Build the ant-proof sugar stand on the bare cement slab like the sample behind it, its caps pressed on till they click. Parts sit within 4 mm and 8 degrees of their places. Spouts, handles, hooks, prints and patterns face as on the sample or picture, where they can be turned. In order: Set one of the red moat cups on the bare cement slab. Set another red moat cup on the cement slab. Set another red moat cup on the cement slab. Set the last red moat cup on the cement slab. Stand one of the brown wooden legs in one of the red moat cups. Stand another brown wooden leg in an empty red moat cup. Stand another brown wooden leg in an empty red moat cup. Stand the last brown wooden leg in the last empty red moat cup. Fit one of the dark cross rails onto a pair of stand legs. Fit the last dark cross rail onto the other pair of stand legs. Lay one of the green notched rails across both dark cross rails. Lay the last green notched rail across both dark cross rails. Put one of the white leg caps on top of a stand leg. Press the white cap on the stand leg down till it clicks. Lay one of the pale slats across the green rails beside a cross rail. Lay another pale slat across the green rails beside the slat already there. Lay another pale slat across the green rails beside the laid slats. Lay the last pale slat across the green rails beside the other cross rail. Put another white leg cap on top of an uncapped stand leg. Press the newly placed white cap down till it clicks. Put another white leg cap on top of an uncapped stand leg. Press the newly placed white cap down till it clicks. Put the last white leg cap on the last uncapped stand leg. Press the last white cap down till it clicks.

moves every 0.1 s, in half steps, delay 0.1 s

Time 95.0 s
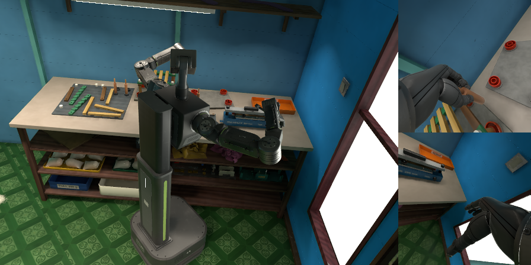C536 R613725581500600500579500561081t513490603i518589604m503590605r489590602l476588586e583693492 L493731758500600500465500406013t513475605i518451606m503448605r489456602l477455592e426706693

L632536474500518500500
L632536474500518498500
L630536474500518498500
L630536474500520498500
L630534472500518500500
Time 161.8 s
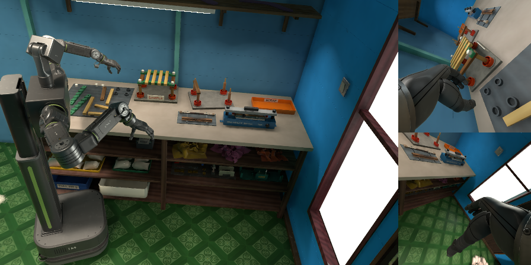C536 R442725545500600500595500531081t513490603i518589604m503590605r489590602l476588586e383693472 L364746758508594534401512490036t513485604i518437606m503437606r490437602l477434592e280682703

L474536495490502503500
L458558493485502504500
L448570492478502504500
L437586491473502506500
L430596489469504509500
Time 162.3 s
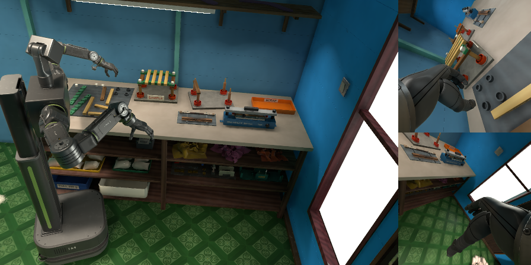C536 R441725545500600500595500531081t513490603i518589604m503590605r489590602l476588586e383693472 L356756757506597525401509490036t513485604i518437606m503437606r490436602l477434592e276688704

L426602490467504510500
L430602489469504509500
L443588492477502507500
L458570491485502504500
L471552494490502503500
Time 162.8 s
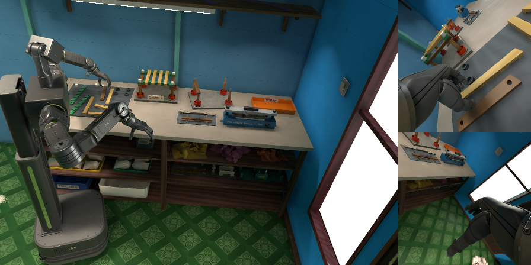C536 R441725545500600500595500531081t513490603i518589604m503590605r489590602l476588586e383693472 L342777755501600504400502492036t513485604i518437606m503437606r490436602l477434592e277697705

L482538497
L491522498
hold
hold
hold
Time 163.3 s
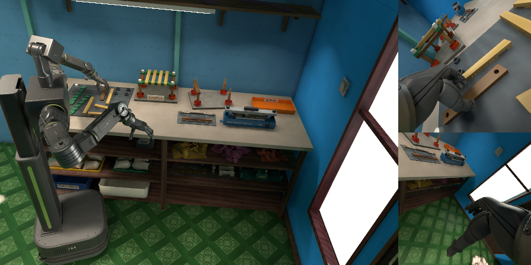C536 R441725545500600500595500531081t513490603i518589604m503590605r489590602l476588586e383693472 L340784754501600500400501492036t513485604i518437606m503437606r490436602l477434592e278699706

L501510498
L502522499501500502500
L502526499
L501524498
hold
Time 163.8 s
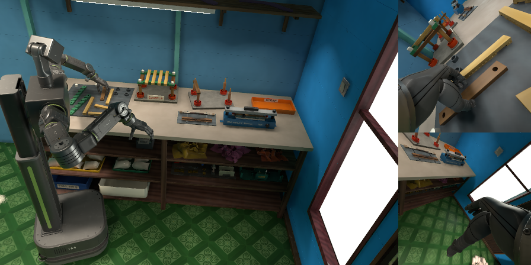C536 R441725545500600500595500531081t513490603i518589604m503590605r489590602l476588586e383693472 L340787754500600500400500492036t513485604i518437606m503437606r490436602l477434592e280701707

hold
L498500499
hold
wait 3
L499500498t500497500i500504500m501503500r500502500l500503500
Lt500495500i500506500m501506500r500505500l500506500
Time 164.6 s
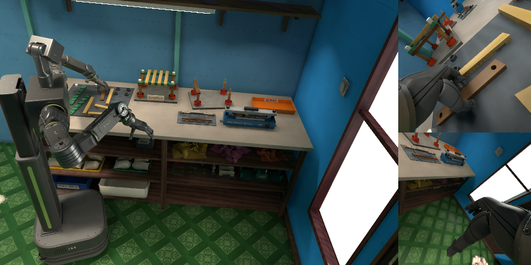C536 R441725545500600500595500531081t513490603i518589604m503590605r489590602l476588586e383693472 L340789754500600500400500492035t513485604i518437606m503437606r490437602l477434592e280702707

Lt500495500i500506500
Lt500495500i500506500m500506500r500505500l500505500
Lt500496500i500506500m500506500r500505500l500505500
Lt500501500i500501500m500506500l500505500
Lt500496499i500503499m500501499r500507500l500507500
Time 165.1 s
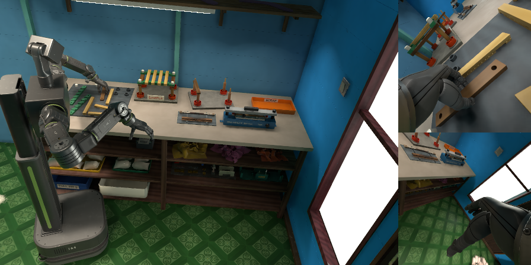C536 R441725545500600500595500531081t513490603i518589604m503590605r489590602l476588586e383693472 L340789754500600500400500492024t513481605i518444606m504445606r490444602l477443592e280702708

L498496499t501490498i500504499
L498480499t501488498i500505499
L498460499m500502499r500501500
L499434498i500507498r500502499
L499414498
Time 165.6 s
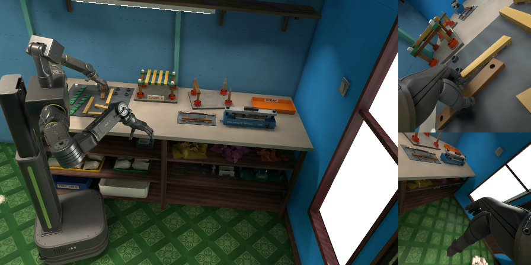C536 R441725545500600500595500531081t513490603i518589604m503590605r489590602l476588586e383693472 L340785754500600500400500492023t514480605i518444606m504445605r489447603l477449592e279701707

L499390498t499490497
L499372498
L499366498e474448476
L497370497e481450478
L498384499
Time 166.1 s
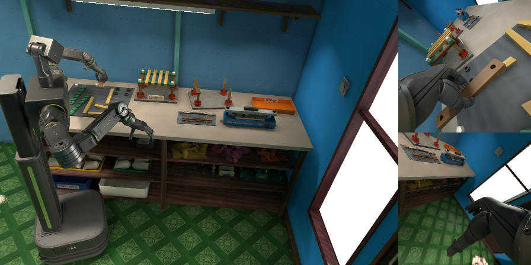C536 R441725545500600500595500531081t513490603i518589604m503590605r489590602l476588586e383693472 L340761754499600501400500492023t513480604i518445606m504445605r489447602l477449592e273692703

L499404498
L499436498
hold
hold
hold
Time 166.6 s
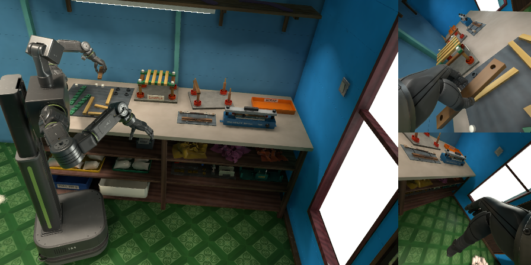C536 R441725545500600500595500531081t513490603i518589604m503590605r489590602l476588586e383693472 L340746754499600501400499492023t513480604i518445606m504445605r489447602l477449592e271685700

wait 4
L499500496
hold
hold
hold
B501500500
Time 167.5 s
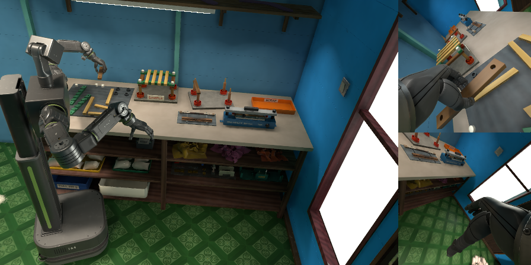C536 R441725545500600500595500531081t513490603i518589604m503590605r489590602l476588586e383693472 L340746754500600500400500492023t513480604i518445606m504445605r489447602l477449592e271685700

B505498499
B514496498
B524493496
B533490495
Lt499490498i499505499m500501500r501503499 B541488494
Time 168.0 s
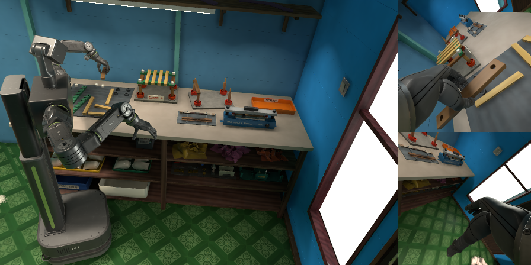C536 R448725544500600500595500530081t513490603i518589604m503590605r489590602l476588586e388693472 L348746754500600500400500493023t513480604i518445606m504445605r489447602l477449592e277685700

L506498498 B549486493
B555484491
B558482491
B561482491
B562482490
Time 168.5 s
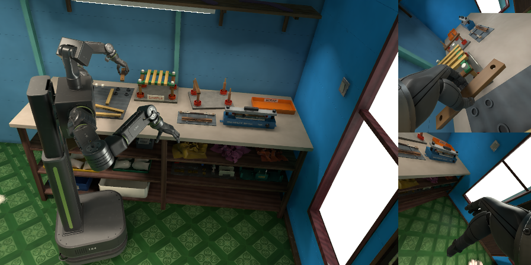C536 R480725540500600500596500527081t513490603i518589604m503590605r489590602l476588586e419693470 L388746753500600500400500497023t513480604i517444606m504445605r490447602l477449592e316685702

B561482490
B559482491
B555483492
B549485492
B543488493
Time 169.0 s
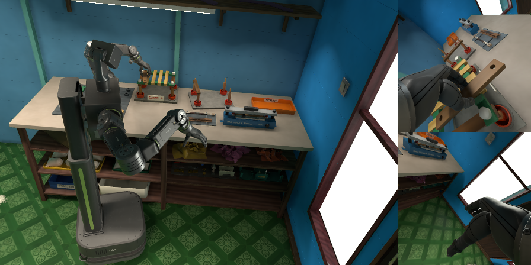C536 R512725535500600500597500524081t513490603i518589604m503590605r489590602l476588586e447693466 L427746751499600500400499500023t513480604i517444606m504445605r490447602l477449592e353685702

B535490494
B526492496
B516495498
B507498499
B506499499
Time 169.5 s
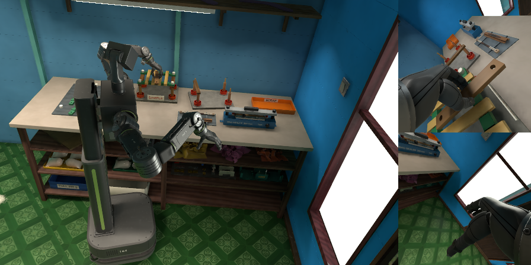C536 R524725533500600500597500522081t513490603i518589604m503590605r489590602l476588586e458693465 L442746750499600500400499501023t513480604i517444606m504445605r490447602l477449592e366685701

B512498498
B523496497
B533493495
B541491494
B548490493
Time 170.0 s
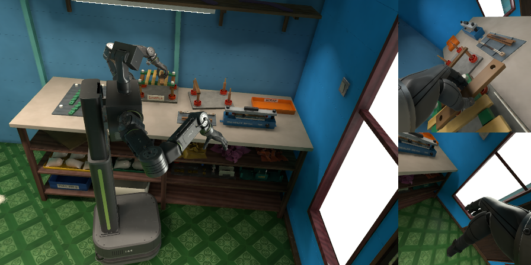C536 R536725531500600500598500521081t513490603i518589604m503590605r489590602l476588586e471693464 L457746750500600500400500503023t513480604i517444606m504445605r490447602l477449592e383685703

B554489492
B558488492
B560488491
Lt498490498m500501500 B561488491
B561487491
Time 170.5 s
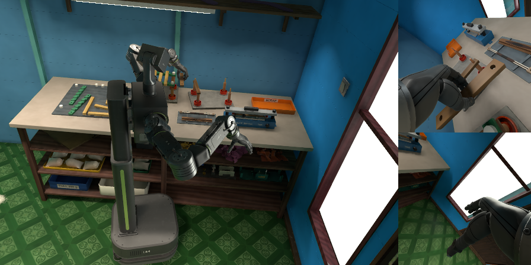C536 R564725528500600500598500518081t513490603i518589604m503590605r489590602l476588586e493693463 L491746748500600500400500506023t513480604i517444606m504445605r490447602l477449592e411685703

B560487491
B557489491
B552490492
B545491494
B538492495
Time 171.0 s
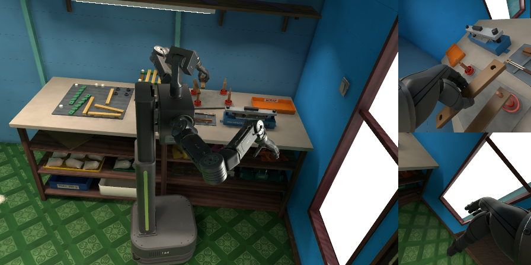C536 R594725523500600500599500515081t513490603i518589604m503590605r489590602l476588586e521693461 L528746746499600500400499509023t512480604i517445606m504445606r490447602l477449592e447685703

B530494495
B520496496
B510498498
hold
hold
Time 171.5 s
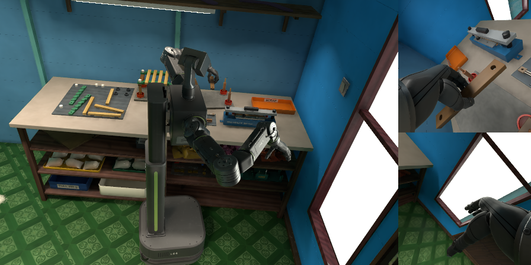C536 R605725521500600500599500514081t513490603i518589604m503590605r489590602l476588586e534693459 L542746744500600500401499510023t512480604i517445606m504445606r490447602l477449592e463685703

hold
hold
hold
L520498508500498500500
L534498519500496500500
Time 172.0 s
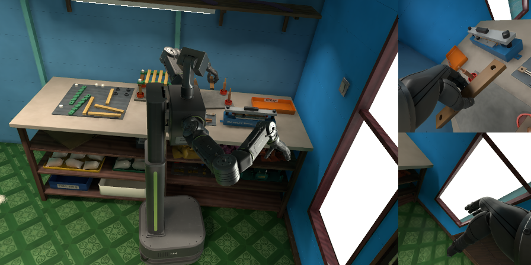C536 R605725521500600500599500514081t513490603i518589604m503590605r489590602l476588586e534693459 L542746745500600500400500510023t512480604i517445606m504445606r490447602l477449592e464685703

L555500529500492500500
L567502536500490500500
L584502543502488499500
L596500550502484499500t500490498
L600502553501484497500
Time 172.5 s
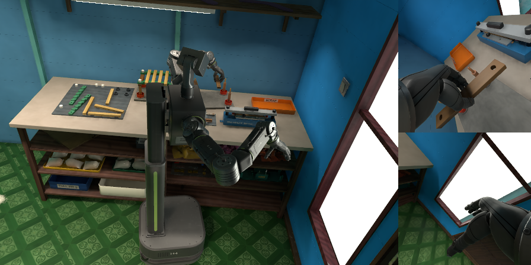C536 R604725521500600500599500514081t513490603i518589604m503590605r489590602l476588586e534693459 L558746753499600500400499503023t512480604i517445606m504445606r490447602l477449592e478695709

L595506551501484497500
L577512542501486497500
L560514531500488500500
L538516519
L524516508
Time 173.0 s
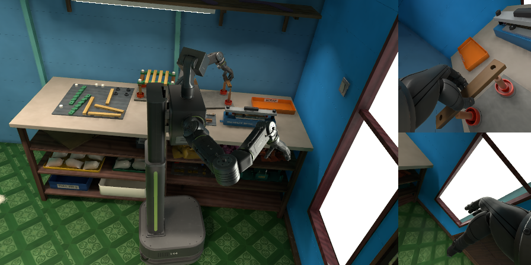C536 R604725521500600500599500514081t513490603i518589604m503590605r489590602l476588586e534693459 L573749762500600499400500494023t512480604i517445606m504445606r490447602l477449592e498711711

L511512504
hold
hold
hold
hold
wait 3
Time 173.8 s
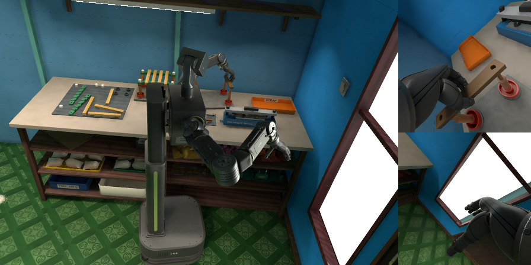C536 R604725521500600500599500514081t513490603i518589604m503590605r489590602l476588586e534693459 L575751763500600500400500493023t512480604i517445606m504445606r490447602l477449592e501713710

L496496497
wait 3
L499500498
L496504497502502499500
L496510497
L496512497
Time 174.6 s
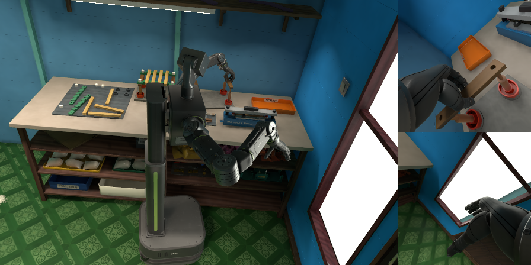C536 R604725521500600500599500514081t513490603i518589604m503590605r489590602l476588586e534693459 L575751763500600500400500494023t512480604i517445606m504445606r490447602l477449592e500713711

L499516498
L499520498
hold
hold
L496500497
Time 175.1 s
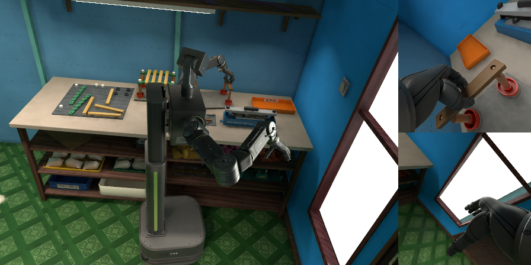C536 R604725521500600500599500514081t513490603i518589604m503590605r489590602l476588586e534693459 L575755763500600501400500494023t512480604i517445606m504445606r490447602l477449592e500714710

hold
hold
hold
L499510498
L499520498
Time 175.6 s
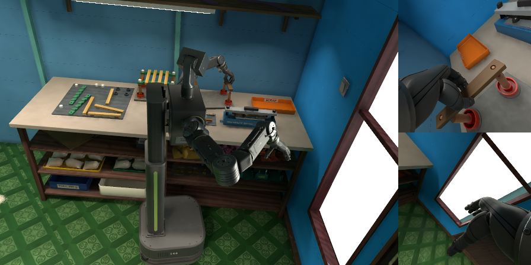C536 R604725521500600500599500514081t513490603i518589604m503590605r489590602l476588586e534693459 L575755763500600501400500494023t512480604i517445606m504445606r490447602l477449592e500714710

L499526498
L497524499
L496520497
L496516497
hold
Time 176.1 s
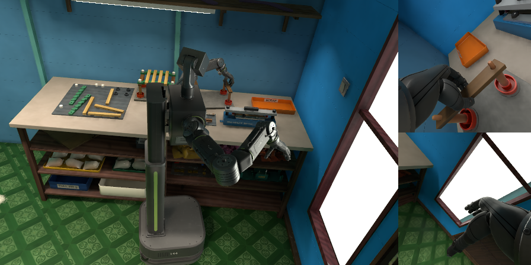C536 R604725521500600500599500514081t513490603i518589604m503590605r489590602l476588586e534693459 L575761763500600500400500494023t512480604i517445606m504445606r490447602l477449592e500715710

L499502498
hold
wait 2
Lt500495499i500503499r500501499
L498500496t500499500i500501500m500501500r500501500
Lt500501500i500499500m500499500r500499500l500499500
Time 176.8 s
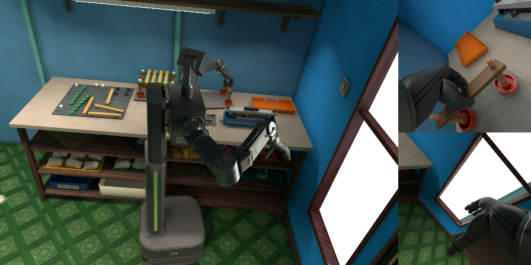C536 R604725521500600500599500514081t513490603i518589604m503590605r489590602l476588586e534693459 L575762763500600501400500494023t512480604i517445606m504445606r490447602l477449592e500716710

L497496499t500502500i500498500m500498500r500498500l500498500
L497492499t500502500i500497500m500497500r500497500l500497500
L497484499t500503500i500497500m500496500r500497500l500496500
L499474498t500504500i500493500m500493500r500491500l500491500
L498462496t500502500l500490500
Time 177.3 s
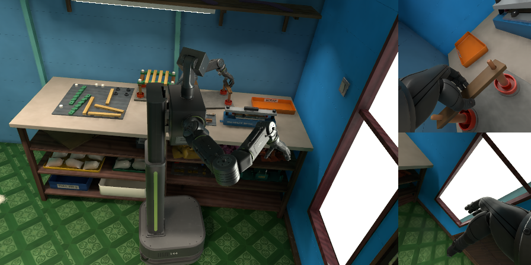C536 R604725521500600500599500514081t513490603i518589604m503590605r489590602l476588586e534693459 L575761763500600501400500494029t512483605i517441606m504442606r490444602l476446592e500715710

L498454496i500496500l500491500
L496448497
L497442499
L497440499
L499456498
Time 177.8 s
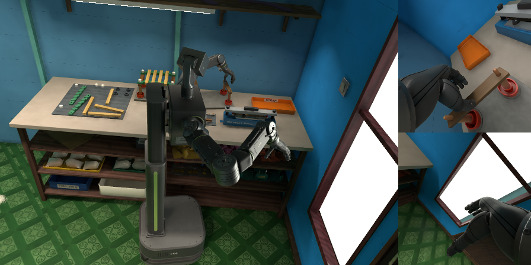C536 R604725521500600500599500514081t513490603i518589604m503590605r489590602l476588586e534693459 L575752763500600501400500494037t512485605i517436606m504436606r490436602l476435592e500713711

hold
L498490496
hold
hold
hold
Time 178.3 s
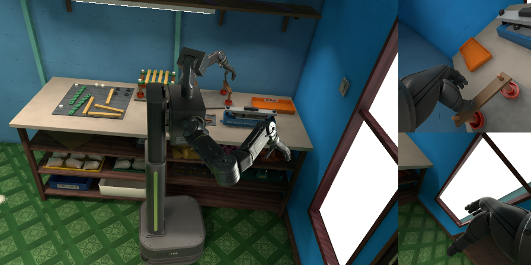C536 R604725521500600500599500514081t513490603i518589604m503590605r489590602l476588586e534693459 L575746763500600501400500494037t512485605i517436606m504436606r490436602l476435592e500712711

B499500503
B499499511
B498498523
L497498499 B496496536
B494495547
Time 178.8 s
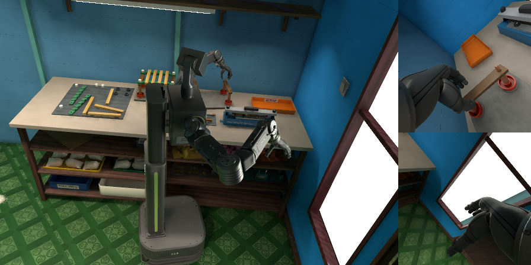C536 R607725528500600500598500520081t513490603i518589604m503590605r489590602l476588586e541693462 L562746767500600501401500488037t512485605i517436606m504436606r490436602l476435592e491712711

B493494557
B493494565
B493493571
B492493575
B492492577
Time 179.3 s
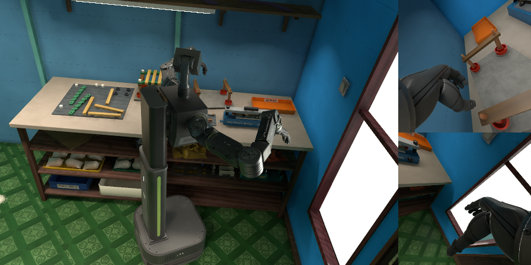C536 R612725553500600500591500541081t513490603i518589604m503590605r489590602l476588586e559693472 L516746776500600501406500466037t512485605i517436606m504436606r490436602l476435592e464712707

B492492576
B492492574
B492493569
B493494563
B494495555
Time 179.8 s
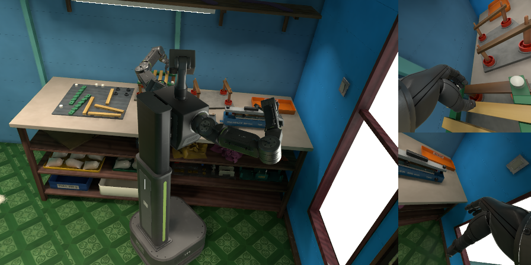C536 R611725584500600500577500564081t513490603i518589604m503590605r489590602l476588586e583693492 L458746773500600501419500442037t512485605i517436606m504436606r490436602l476435592e426712691

B495496545
B496497534
B498498522
B499499510
B501500507
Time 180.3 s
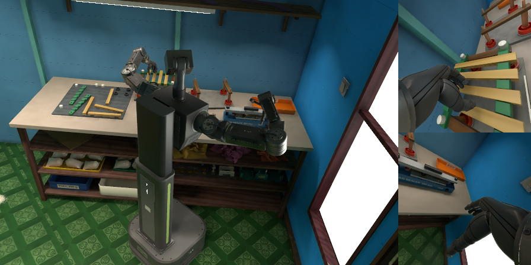C536 R608725600500600500567500574081t513490603i518589604m503590605r489590602l476588586e594693507 L430746766500600501427500431037t512485605i517436606m504436606r490436602l476435592e407712679

B502502515
B504503529
B506504541
L496500499501500498500 B507506551
B508507559
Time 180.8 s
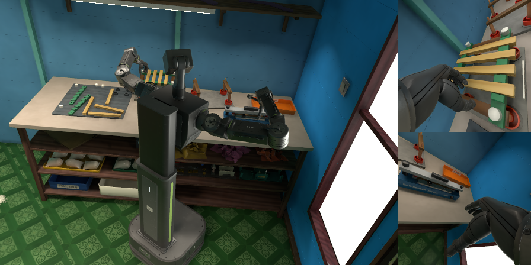C536 R604725615500600500560500580081t513490603i518589604m503590605r489590602l476588586e598693518 L411746763500600501434500425037t512485605i517436606m504436606r490436602l476435592e398712675

B509508567
B510508572
B511509576
B511509577
B510509576
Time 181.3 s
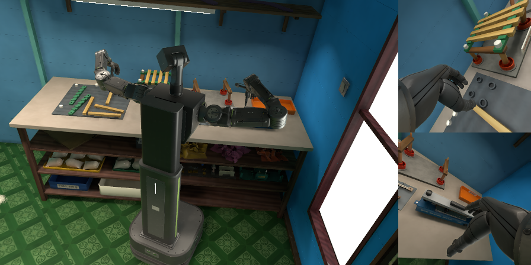C536 R584725658500600500534500594081t513490603i518589604m503590605r489590602l476588586e607693566 L357746743500600501459501409037t512485605i517436606m504436606r490436602l476435592e368712653

B510508573
B509508568
B508507561
B507506552
B506505541
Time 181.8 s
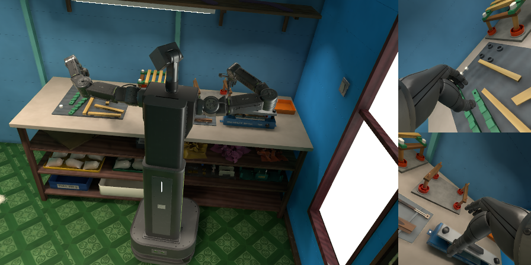C536 R561725685500600500512500599081t513490603i518589604m503590605r489590602l476588586e604693598 L320746718500600501481501402037t512485605i517436606m504436606r490436602l476435592e352712634

B504503530
B503502518
hold
hold
L503512500500484500500 B500500500
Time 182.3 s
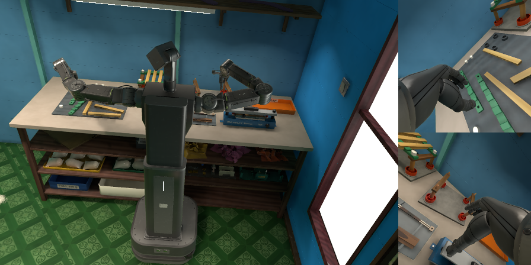C536 R552725694500600500504500600081t513490603i518589604m503590605r489590602l476588586e600693613 L309746707500600501488501401037t512485605i517436606m504436606r490436602l476435592e347712624

L502528503500468500500
L502538506500456500500
L504538505500454500500
L505536506500452500500
L505534506500452500500
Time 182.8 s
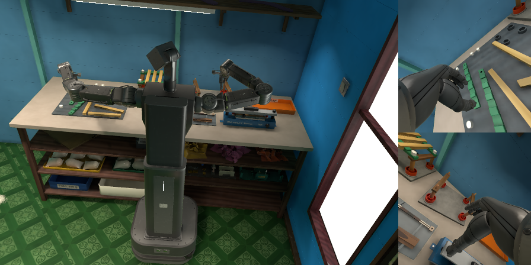C536 R551725694500600500504500600081t513490603i518589604m503590605r489590602l476588586e600693613 L309753708500600500517500401037t512485605i517436606m504436606r490436602l476435592e345711619

L505534506502452499500
L504532505503452500500
L502532503501452502500
L504530505500452500500
L504530505500452500500
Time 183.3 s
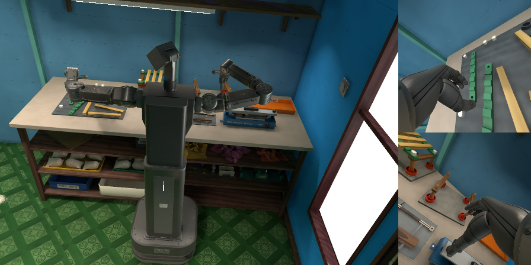C536 R551725694500600500504500600081t513490603i518589604m503590605r489590602l476588586e600693613 L309761710500600500550500413037t512485605i517436606m504436606r490436602l476435592e345711618

L502530506500452500500
L502532506500452500500
L502532506500452500500
L504532505500452500500
L504534505501452502500
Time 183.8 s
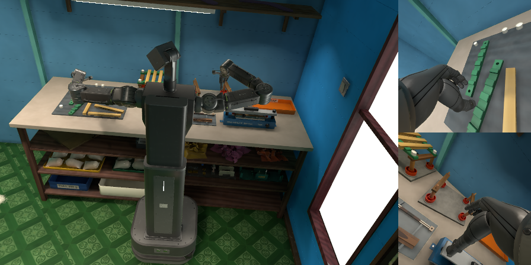C536 R551725694500600500504500600081t513490603i518589604m503590605r489590602l476588586e600693613 L309767711500600500575500434037t512485605i517436606m504436606r490436602l476435592e346715622

L505536506501452502500
L503540508500452500500
L503544508500454500500
L504546505500458500500
L504544502498470501500
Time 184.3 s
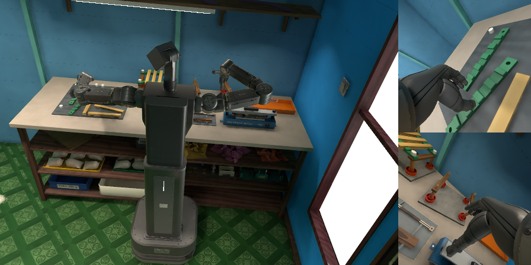C536 R551725694500600500504500600081t513490603i518589604m503590605r489590602l476588586e600693613 L310776713500600500593500463037t512485605i517436606m504436606r490436602l476435592e350722629

L503536500498480501500
L503522500
L502510499
hold
hold
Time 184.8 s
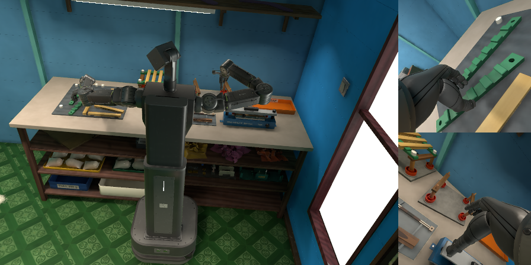C536 R551725694500600500504500600081t513490603i518589604m503590605r489590602l476588586e600693613 L310782713500600499597500474037t512485605i517436606m504436606r490436602l476435592e353727634

hold
L499514498
L499528498503502500500
L499534498
L500528497
L500518497
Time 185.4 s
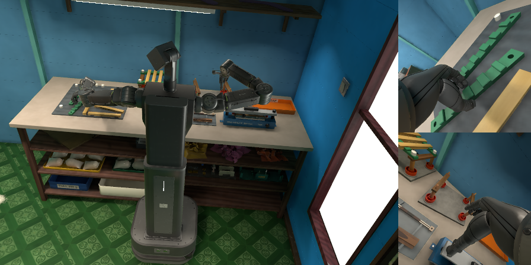C536 R551725694500600500504500600081t513490603i518589604m503590605r489590602l476588586e600693613 L309787713500600500596500474037t512485605i517436606m504436606r490436602l476435592e354729635

hold
hold
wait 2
L502500499t500494500i500507500m500506500r500505500l501506500
hold
Lt500494500i500507500m500506500r500505500
